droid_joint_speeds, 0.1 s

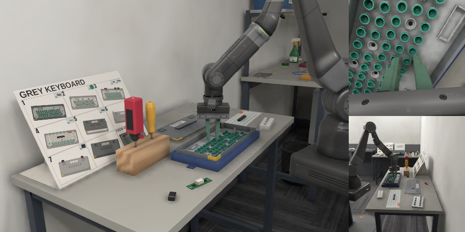R joints -49 36 101 0 44 94, 386 280 43, 0 0 -100, 70 72 0, 20. Torso joints 424. Base. Camera -374 1085 448, 74 -61 -28, -64 -77 -2

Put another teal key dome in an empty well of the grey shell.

[0.05, -0.08, -0.03, 0.00, 0.11, -0.05, 0.82, 0.000, 0.000, 0.000, 0.00]
